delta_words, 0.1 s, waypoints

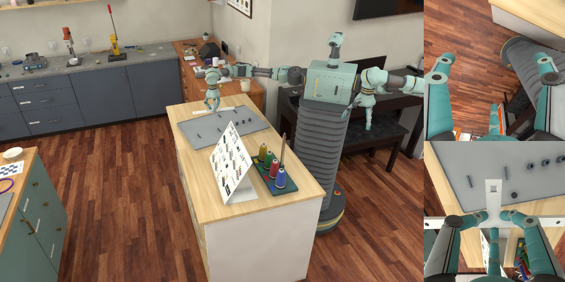R -41 994 1802, -1 100 0, 95 1 -30, 26, tips 0 -21 145, 17 9 146, -20 11 146. L 722 854 1363, 0 100 0, -90 0 43, 142, tips 0 82 147, 71 -41 147, -71 -41 147. Base. Camera 1232, -3 57 82, 100 5 0

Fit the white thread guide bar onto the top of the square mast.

R right 70 up 40 near 86 cw 18 close 14t500510496i484492492m517492492 L right 0 tipaway 0 B500500500
